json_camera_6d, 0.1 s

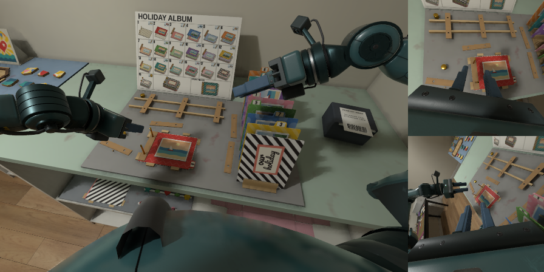R 82 -96 388, -82 20 53, 51 -15 85, 22. L -195 -28 490, 30 9 95, 88 35 -31, 37. Base. Head -14 49. Camera 470, 0 -66 -75
{"right": {"position": [0.082, -0.096, 0.388], "rotation": [-0.254, -0.967, -0.021, 0.511, -0.153, 0.846], "gripper": 0.022}, "left": {"position": [-0.195, -0.028, 0.490], "rotation": [0.361, -0.932, -0.031, 0.882, 0.352, -0.313], "gripper": 0.037}, "base": [0.000, 0.000, 0.000], "head": [-0.248, 0.849]}

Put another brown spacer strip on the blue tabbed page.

{"right": {"position": [0.132, -0.091, 0.394], "rotation": [-0.400, -0.913, -0.085, 0.439, -0.272, 0.856], "gripper": 0.022}, "left": {"position": [-0.208, -0.031, 0.490], "rotation": [0.468, -0.880, -0.076, 0.792, 0.456, -0.405], "gripper": 0.037}, "base": [0.000, 0.000, 0.000], "head": [-0.246, 0.847]}
